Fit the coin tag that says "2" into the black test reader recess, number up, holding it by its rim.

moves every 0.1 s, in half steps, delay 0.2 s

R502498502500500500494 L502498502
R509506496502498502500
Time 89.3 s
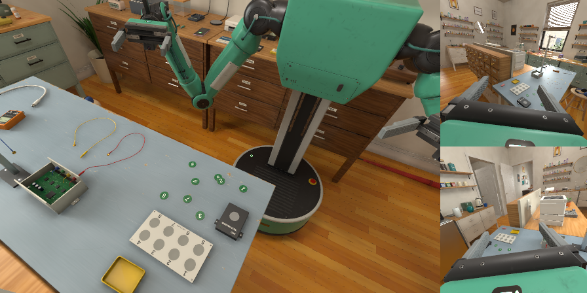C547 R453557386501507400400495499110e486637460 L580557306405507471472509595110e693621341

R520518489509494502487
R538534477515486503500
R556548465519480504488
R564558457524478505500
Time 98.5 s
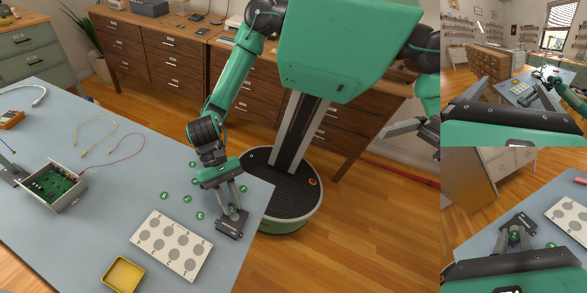C547 R518626314540566436415500447024e500639428 L580557306405507471472509595110e693621341

R509502486
R506504492
R502506498
R498506500
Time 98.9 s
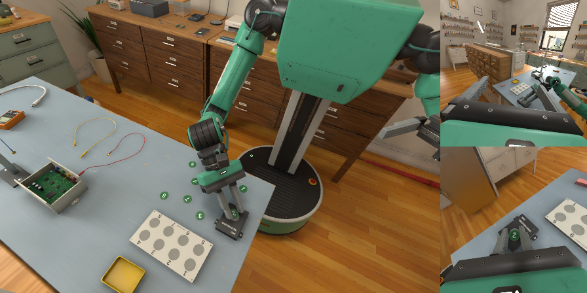C547 R519626311540566436415500447024e501639426 L580557306405507471472509595110e693621341

R500502500
hold
R502502500
hold
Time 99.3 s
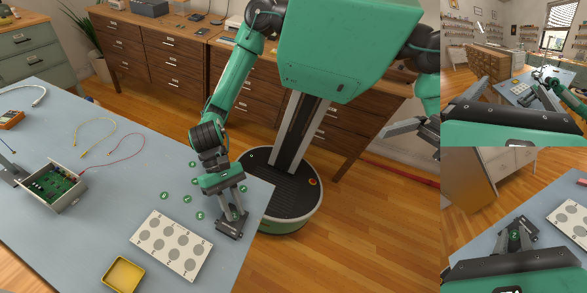C547 R520627311540566436415500447024e502639425 L580557306405507471472509595110e693621341

R500502500
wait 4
R500502500500500500509
hold
R502502502
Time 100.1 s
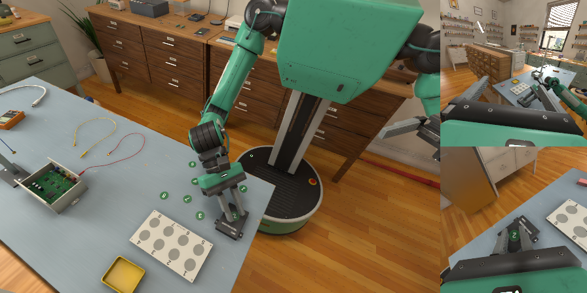C547 R519627310540566436415500447032e501639425 L580557306405507471472509595110e693621341

hold
R502498502
R502492502
R499476506
R493458514e494494491
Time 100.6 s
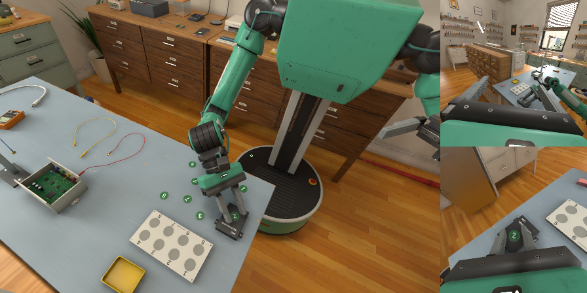C547 R520627310540566436415500447033e501639425 L580557306405507471472509595110e693621341

R485444524498500500515
R478434538
R475440543500500500512
R479454535
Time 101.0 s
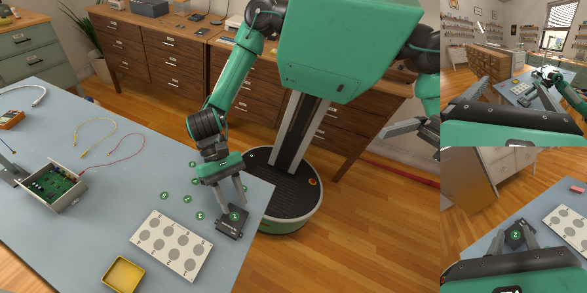C547 R518617314539565436415500447048e500638424 L580557306405507471472509595110e693621341

R485470526
R489482517e496498501
R492488512
R497492507
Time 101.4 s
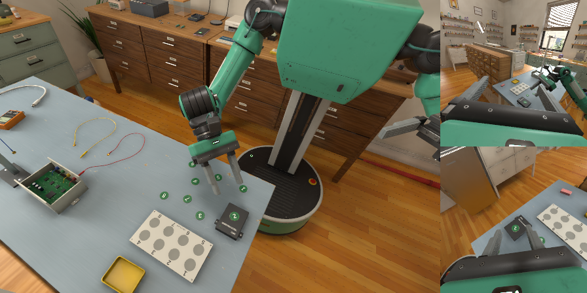C547 R513609321539566436415500448053e494635425 L580557306405507471472509595110e693621341

R497496505
hold
hold
hold
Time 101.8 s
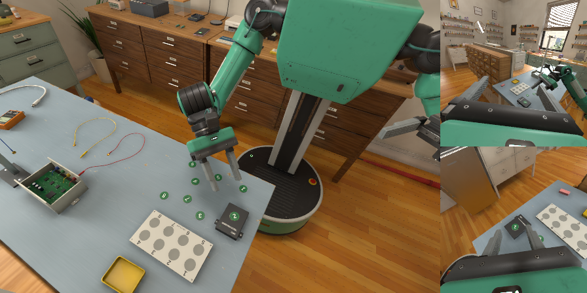C547 R512608322540566436415500447053e494635425 L580557306405507471472509595110e693621341

hold
hold
hold
hold
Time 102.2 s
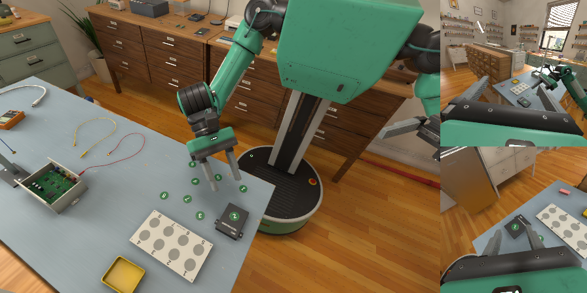C547 R512608322540566436415500447053e494635425 L580557306405507471472509595110e693621341

hold
hold
hold
